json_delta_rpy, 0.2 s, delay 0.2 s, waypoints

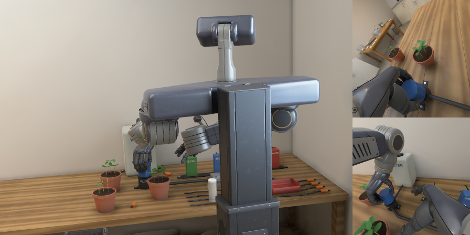R 538 35 139, 5 72 -70, 100 -7 0, 96, tips 15 -12 123, 23 106 124, 6 106 125, -9 40 66, -21 39 59. L 605 185 95, 6 -6 -100, 59 -81 8, 48, tips 14 -15 124, 21 -78 126, 4 -78 125, -13 -69 121, -28 -71 110. Base. Camera -1425 520 754, 95 -23 -21, -25 -97 -5

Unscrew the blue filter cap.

{"right": {"position": {"x": 0.4, "y": 0.5, "z": -0.2}, "rotation": {"roll": 0.0, "pitch": 0.0, "yaw": -0.5}, "thumb": {"thumb_x": -0.2, "thumb_y": 0.3, "thumb_z": 0.1}, "index": {"index_x": -0.1, "index_y": 0.1, "index_z": 0.0}, "little": {"little_x": 0.5, "little_y": -0.9, "little_z": 0.7}}, "left": {"position": {"x": 0.6, "y": -0.3, "z": -0.4}, "rotation": {"roll": -0.5, "pitch": 0.4, "yaw": -1.7}, "grip": 0.35, "thumb": {"thumb_x": 1.0, "thumb_y": -7.0, "thumb_z": -1.0}, "index": {"index_x": 0.0, "index_y": 5.0, "index_z": -0.5}, "middle": {"middle_x": 0.0, "middle_y": 3.0, "middle_z": -0.5}, "ring": {"ring_x": 0.0, "ring_y": -0.9, "ring_z": 0.1}, "little": {"little_x": 0.1, "little_y": -0.7, "little_z": 0.0}}, "base": {"forward": 0.0, "left": -0.1, "turn_left": 0.0}}
